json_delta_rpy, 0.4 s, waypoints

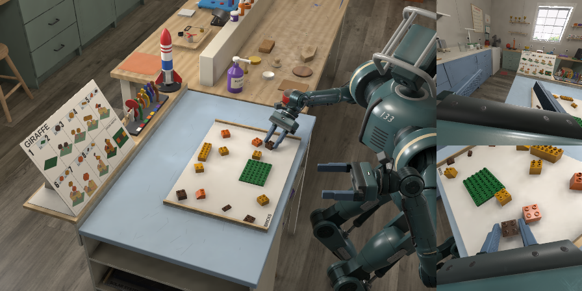R 399 -264 32, 58 46 -68, 62 -78 0, 39. L 411 364 397, 98 -18 -7, -19 -97 -13, 110. Base. Camera 785 1240 1221, -9 -78 -62, -99 10 2

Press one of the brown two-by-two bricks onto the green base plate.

{"right": {"position": {"x": 0.1, "y": 0.8, "z": -2.0}, "rotation": {"roll": 0.5, "pitch": -0.1, "yaw": -0.4}}, "left": {"position": {"x": 0.1, "y": 0.0, "z": -0.1}}, "base": {"forward": 0.2, "left": 0.1, "turn_left": -0.1}}
